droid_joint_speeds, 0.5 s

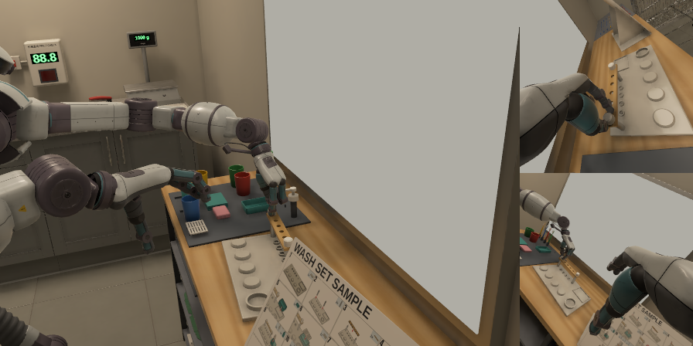R joints 117 102 -83 132 99 -30 -4, 568 -373 349, 39 25 -88, 75 46 47, 119, tips 21 -14 152, 30 130 154, 6 130 155. L joints 104 39 -82 80 98 -54 -32, 847 107 116, 2 -1 -100, -41 91 -1, 1, tips 8 -43 153, 35 -73 155, 9 -55 87. Torso joints 436. Base. Camera 613 -1239 762, 14 92 -36, 98 -17 -5

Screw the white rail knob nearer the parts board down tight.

[0.00, 0.00, 0.00, 0.00, 0.00, 0.00, 0.00, 0.00, 0.000, 0.000, 0.000, 0.000, 0.000, 0.000, 0.000, 0.000, 0.000, 0.00, 0.00, 0.00, 0.01, 0.00, 0.00, 0.00, 0.96, -0.018, 0.041, 0.007, 0.014, -0.040, 0.010, 0.000, 0.000, 0.000, 0.000, 0.000, 0.000, 0.000]
